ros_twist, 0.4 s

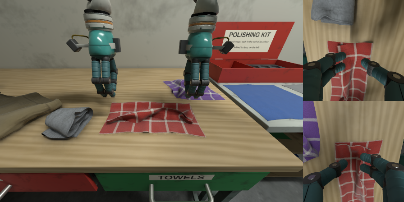R 486 -116 904, -11 0 -99, -99 -1 11, 23, tips 0 -20 144, 12 21 146, -12 20 146. L 489 122 908, -10 1 -99, 99 0 -10, 29, tips 0 23 145, 12 -22 146, -12 -23 146. Base. Head 0 33. Camera 197 0 1055, 84 0 -54, 0 -100 0

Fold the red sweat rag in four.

right_twist: {linear: {x: 0.045, y: -0.001, z: -0.069}, angular: {x: 0.00, y: -0.15, z: 0.00}}
right_gripper: {position: 0.028}
right_thumb: {thumb_x: 0.000, thumb_y: -0.030, thumb_z: 0.010}
right_index: {index_x: 0.000, index_y: 0.019, index_z: 0.007}
right_middle: {middle_x: 0.000, middle_y: 0.023, middle_z: 0.008}
left_twist: {linear: {x: 0.036, y: 0.003, z: -0.069}, angular: {x: 0.00, y: -0.16, z: 0.00}}
left_gripper: {position: 0.021}
left_thumb: {thumb_x: 0.000, thumb_y: 0.004, thumb_z: 0.002}
left_index: {index_x: 0.000, index_y: 0.000, index_z: 0.002}
left_middle: {middle_x: 0.000, middle_y: 0.006, middle_z: 0.004}
cmd_vel: {linear: {x: 0.000, y: 0.000}, angular: {z: 0.000}}
head: {pan: 0.00, tilt: 0.00}
